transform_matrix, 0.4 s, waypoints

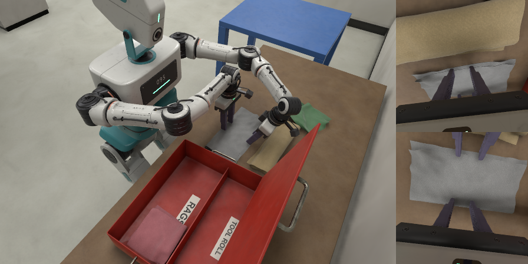R 369 152 25, 7 -1 -100, -3 -100 0, 42. L 499 147 24, -38 1 -93, -4 -100 1, 42. Base. Camera 715 -578 904, -37 53 -76, 82 57 1
right matrix: 0.997 -0.033 0.067 0.369 -0.032 -0.999 -0.006 0.152 0.067 0.004 -0.998 0.025; gripper: 0.042
left matrix: 0.926 -0.035 -0.376 0.499 -0.035 -0.999 0.007 0.147 -0.376 0.007 -0.926 0.024; gripper: 0.042
base: 0.000 0.000 0.000

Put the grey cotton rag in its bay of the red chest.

right matrix: 0.998 -0.027 0.064 0.369 -0.026 -1.000 -0.006 0.152 0.064 0.004 -0.998 0.014
left matrix: 0.929 -0.023 -0.370 0.499 -0.021 -1.000 0.008 0.147 -0.370 0.000 -0.929 0.014
base: 0.000 0.000 0.001
